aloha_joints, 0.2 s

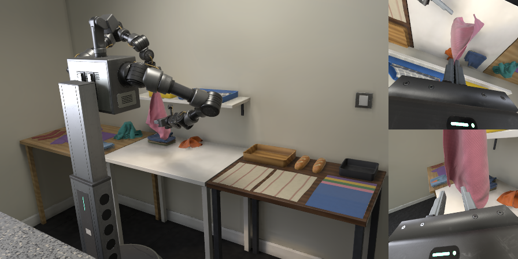R joints 57 47 -113 120 18 1 44, 385 -41 1088, 22 96 -19, 98 -22 3, 36. L joints 124 7 -105 117 -66 10 30, 466 27 1285, 26 -8 -96, -15 98 -12, 2. Torso joints 940. Base. Camera -1066 -1552 1645, 73 62 -29, 63 -77 -6
[2.160, 0.123, -1.826, 2.036, -1.159, 0.167, 0.526, 0.02, 0.989, 0.812, -1.973, 2.096, 0.310, 0.020, 0.771, 0.33, 0.940, 0.000, 0.000, 0.000]

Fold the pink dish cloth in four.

[2.161, 0.124, -1.826, 2.035, -1.159, 0.168, 0.526, 0.00, 0.896, 0.734, -1.970, 2.022, 0.423, 0.075, 0.742, 0.33, 0.940, 0.000, 0.000, 0.001]
